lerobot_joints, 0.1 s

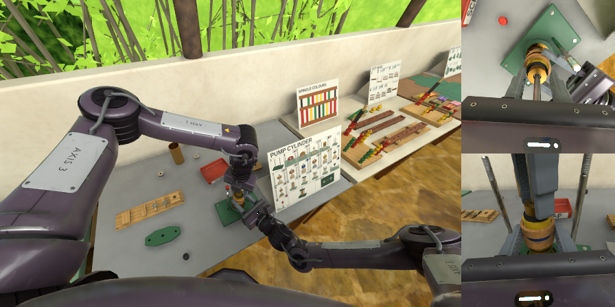R joints 47 43 -119 103 49 -7 -130, 434 1 99, 69 71 -17, 72 -70 0, 49. L joints 98 11 -112 95 -68 6 -25, 438 3 148, 0 0 -100, -33 -94 0, 38. Torso joints 820. Base. Camera 134 7 710, 67 7 -74, 10 -99 0
{"right_j1.pos": 47.4, "right_j2.pos": 42.5, "right_j3.pos": -119.0, "right_j4.pos": 102.7, "right_j5.pos": 49.5, "right_j6.pos": -7.2, "right_j7.pos": -130.4, "right_grip.pos": 45, "left_j1.pos": 97.9, "left_j2.pos": 11.1, "left_j3.pos": -112.3, "left_j4.pos": 95.2, "left_j5.pos": -68.5, "left_j6.pos": 5.5, "left_j7.pos": -25.4, "left_grip.pos": 34, "t1.pos": 820.1, "forward.pos": 0.0, "left.pos": 0.0, "turn_left.pos": 0.0}

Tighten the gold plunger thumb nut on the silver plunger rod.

{"right_j1.pos": 47.6, "right_j2.pos": 42.7, "right_j3.pos": -119.0, "right_j4.pos": 103.2, "right_j5.pos": 49.2, "right_j6.pos": -7.4, "right_j7.pos": -130.4, "right_grip.pos": 37, "left_j1.pos": 96.8, "left_j2.pos": 11.5, "left_j3.pos": -110.5, "left_j4.pos": 95.0, "left_j5.pos": -70.3, "left_j6.pos": 4.7, "left_j7.pos": 2.5, "left_grip.pos": 34, "t1.pos": 817.5, "forward.pos": 0.0, "left.pos": 0.0, "turn_left.pos": 0.0}
